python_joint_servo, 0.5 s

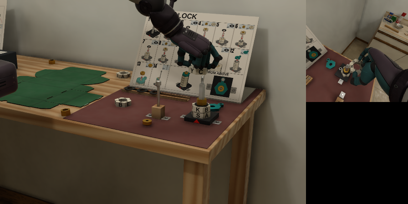R joints 56 36 -8 95 32 8 4, 383 -520 162, 37 3 -93, 5 -100 -1, 28, tips 17 18 107, 16 76 108, 6 45 63, -10 43 57, -22 41 51. Torso joints 746. Base. Camera -751 -866 465, 87 37 -32, 39 -92 1
arm.servo_j([0.970, 0.637, -0.135, 1.657, 0.564, 0.145, 0.068])
arm.gripper.move(0.028)
arm.move_thumb(0.017, 0.018, 0.107)
arm.move_index(0.016, 0.076, 0.108)
arm.move_middle(0.006, 0.045, 0.063)
arm.move_ring(-0.010, 0.043, 0.057)
arm.move_little(-0.022, 0.041, 0.051)
torso.move(0.746)
base.move(0.000, 0.000, 0.000)

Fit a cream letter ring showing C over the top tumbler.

arm.servo_j([0.285, 0.875, -0.928, 1.586, 0.623, 0.347, 0.782])
arm.gripper.move(0.013)
arm.move_thumb(0.017, 0.027, 0.105)
arm.move_index(0.017, 0.066, 0.105)
arm.move_middle(0.006, 0.045, 0.064)
arm.move_ring(-0.010, 0.043, 0.056)
